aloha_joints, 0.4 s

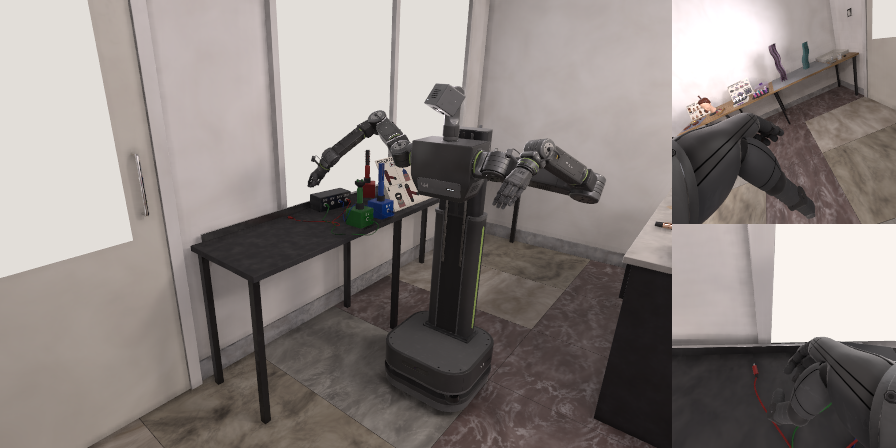R joints 56 133 -91 112 59 -43 136, 184 -687 176, 51 -7 -86, -46 -86 -20, 13, tips 14 21 91, 14 57 92, 5 37 63, -8 33 56, -18 33 50. L joints 129 107 -96 134 91 -73 42, 378 350 351, 17 -31 -94, -98 -12 -14, 81, tips 13 10 103, 18 -89 104, 3 -90 105, -11 -90 102, -24 -88 86. Torso joints 689. Base. Camera 1659 810 743, -70 -63 -34, -66 75 -1
[2.248, 1.860, -1.680, 2.337, 1.583, -1.276, 0.736, 1.00, 0.013, 0.010, 0.103, 0.018, -0.089, 0.104, 0.003, -0.090, 0.105, -0.011, -0.090, 0.102, -0.024, -0.088, 0.086, 0.983, 2.317, -1.591, 1.962, 1.024, -0.751, 2.367, 0.16, 0.014, 0.021, 0.091, 0.014, 0.057, 0.092, 0.005, 0.037, 0.063, -0.008, 0.033, 0.056, -0.018, 0.033, 0.050, 0.689, 0.000, 0.000, 0.000]

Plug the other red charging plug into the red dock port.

[2.248, 1.860, -1.680, 2.338, 1.582, -1.277, 0.737, 1.00, 0.013, 0.010, 0.103, 0.018, -0.089, 0.104, 0.003, -0.090, 0.105, -0.011, -0.090, 0.102, -0.024, -0.088, 0.086, 1.048, 1.980, -1.782, 1.696, 0.793, -0.960, 2.751, 0.17, 0.014, 0.022, 0.091, 0.014, 0.057, 0.092, 0.005, 0.037, 0.063, -0.008, 0.033, 0.056, -0.018, 0.033, 0.049, 0.689, 0.000, 0.000, 0.000]
